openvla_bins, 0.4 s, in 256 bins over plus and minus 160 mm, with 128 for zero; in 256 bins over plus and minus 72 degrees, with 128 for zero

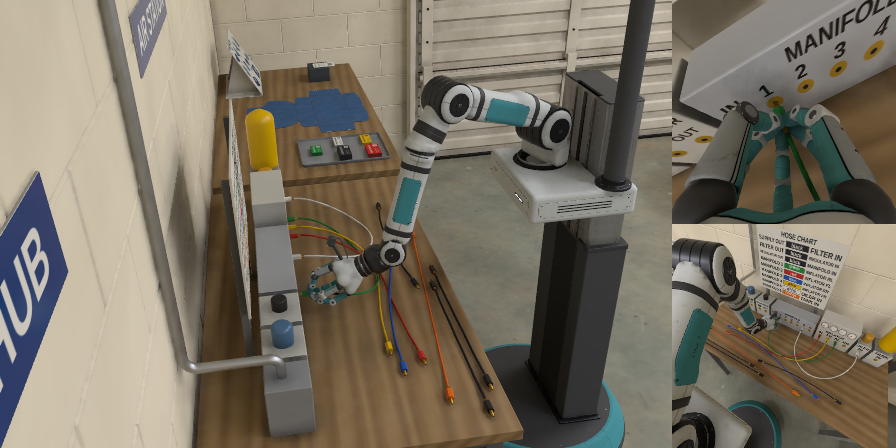R -63 184 1836, -84 46 28, 53 60 60, 7, tips 0 -11 140, 11 -5 143, 9 8 142, -8 8 142, -10 -5 143. Base. Camera 1118, -5 -87 -49

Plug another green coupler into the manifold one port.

126 128 127 128 128 128 22 128 128 128 128 128 128 128 128 128 128 128 128 128 128 128 128 128 128
